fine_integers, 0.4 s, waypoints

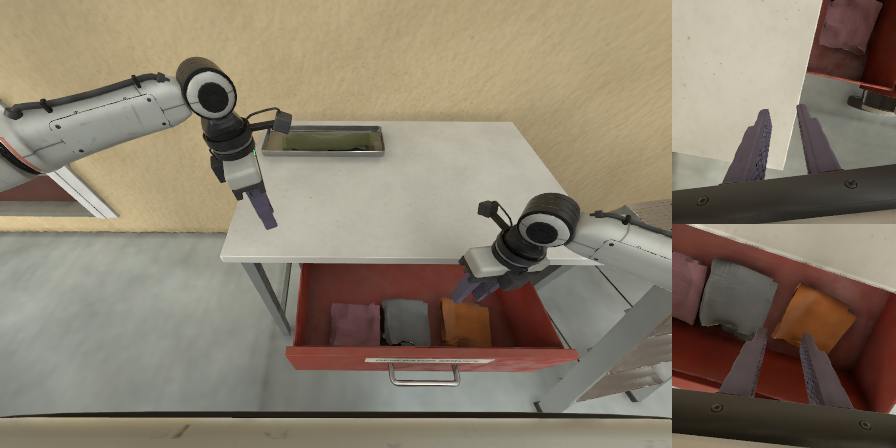R 371 -288 786, -2 5 -100, 14 -99 -5, 39. L 489 142 917, 0 -10 -99, -94 -34 4, 31. Base. Head 0 52. Camera 145 0 1329, 62 0 -79, 0 -100 0
37107,-28846,78610,-30854,-2182,252,3949,48858,14164,91686,24996,-17569,907,3081,0,0,0,16,9066

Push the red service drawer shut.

34984,-28913,82225,-28316,-6904,473,3151,48859,14166,91682,24998,-17569,905,3081,-6,1,-1,16,9085
